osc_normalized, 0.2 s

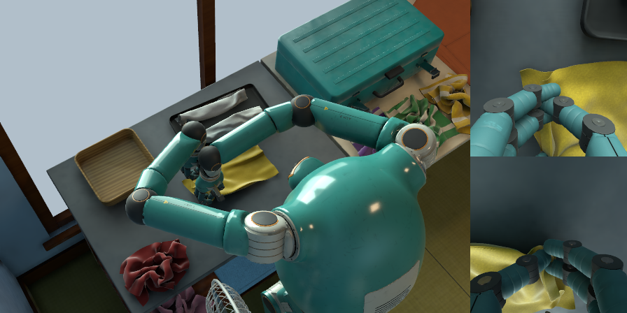R 356 207 826, 1 3 -100, 2 100 3, 0, tips 0 -6 144, 12 3 145, -12 3 146. L 452 205 828, 1 3 -100, -2 -100 -3, 0, tips 0 -5 142, 12 3 144, -12 6 143. Base. Camera -393 620 2466, 43 -29 -85, -53 -85 2

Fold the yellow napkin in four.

[-0.003, -0.025, 0.116, -0.004, 0.013, -0.001, 1.00, 0.000, 0.000, 0.000, 0.000, 0.000, 0.000, 0.000, 0.000, 0.000, 0.001, -0.025, 0.114, 0.000, 0.000, 0.000, 1.00, 0.000, 0.000, 0.000, 0.000, 0.000, 0.000, 0.000, 0.000, 0.000, 0.000, 0.000, 0.000]
